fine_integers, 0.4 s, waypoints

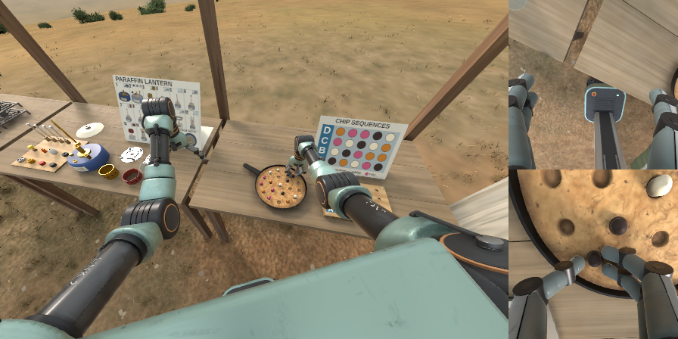R 606 -357 41, 0 0 -100, 41 91 0, 18, tips 0 -18 145, 12 17 146, -12 17 147. L 629 151 267, 0 0 -100, 0 -100 0, 126, tips 0 75 145, 12 -74 147, -12 -74 147. Base. Camera 129 -19 793, 59 -14 -79, -23 -97 0
60572,-35734,4080,-6532,-30719,-27,1835,0,-1819,14544,1152,1733,14643,-1152,1719,14654,62851,15086,26687,-31405,-17,34,12610,0,7513,14545,1152,-7408,14654,-1151,-7408,14653,0,0,0

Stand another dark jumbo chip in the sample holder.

60595,-35764,3783,-6541,-30738,-31,1298,0,-1411,14539,1152,1333,14643,-1151,1319,14654,62814,15070,26706,-31400,-15,38,12610,0,7516,14543,1152,-7410,14652,-1152,-7410,14652,16,9,5
